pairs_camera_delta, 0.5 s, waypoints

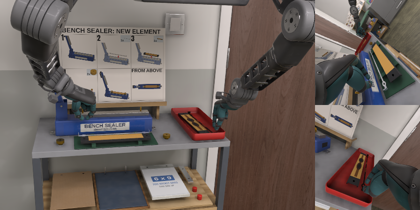R 222 79 1346, -21 90 37, -13 -40 91, 0, tips 15 36 123, 16 59 125, 7 44 65, -10 42 59. L -256 43 1250, -11 73 67, -95 12 -29, 0, tips 16 -37 123, 16 -56 124, 7 -44 72, -10 -41 64. Base. Camera 504, 4 -95 -29

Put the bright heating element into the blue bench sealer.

R: position x=-100 y=-35 z=-21 rotation rx=+7.5 ry=-30.1 rz=-14.5 grip=+4 thumb thumb_x=+0 thumb_y=-3 thumb_z=+1 index index_x=-1 index_y=+2 index_z=+1 middle middle_x=+0 middle_y=+0 middle_z=+8 ring ring_x=+0 ring_y=-2 ring_z=+7 | L: position x=-8 y=+13 z=-1 rotation rx=+4.7 ry=-0.8 rz=+1.7 grip=+5 thumb thumb_x=-1 thumb_y=+5 thumb_z=+2 index index_x=-1 index_y=-5 index_z=+2 middle middle_x=+0 middle_y=+0 middle_z=+2 ring ring_x=+0 ring_y=+0 ring_z=+2 | base forward=+0 left=+0 turn_left=+0.0
